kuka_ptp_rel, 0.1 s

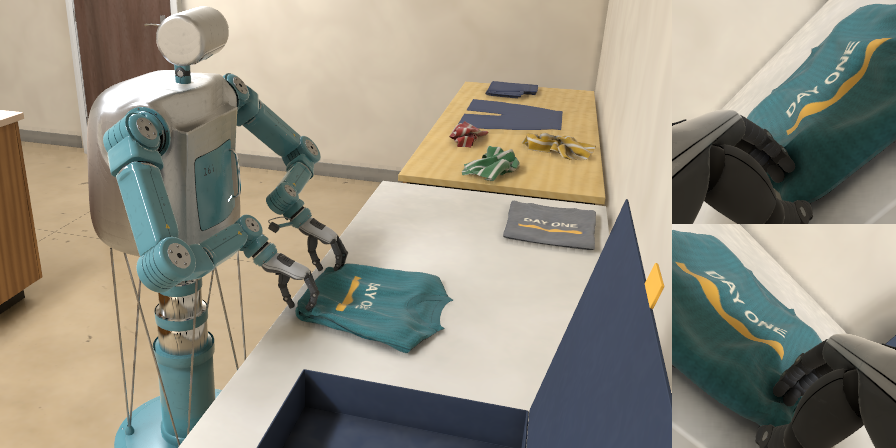R joints 42 36 -85 121 -8 -84 87, 397 -107 32, 17 0 -98, 98 0 17, 32, tips 15 23 124, 21 70 125, 4 71 126. L joints 43 37 -86 121 -8 -84 88, 397 111 32, 18 0 -98, -98 0 -18, 32, tips 15 -23 124, 21 -71 125, 4 -70 125. Torso joints 346. Base. Camera 940 -1561 890, -28 88 -39, 95 30 1

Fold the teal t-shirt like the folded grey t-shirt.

R: PTP_REL {A1 0.06, A2 0.02, A3 0.13, A4 0.68, A5 0.14, A6 -0.65, A7 -0.21}
R: GRIP(32.1)
L: PTP_REL {A1 0.14, A2 0.21, A3 -0.16, A4 0.88, A5 0.05, A6 -0.69, A7 0.05}
L: GRIP(32.3)
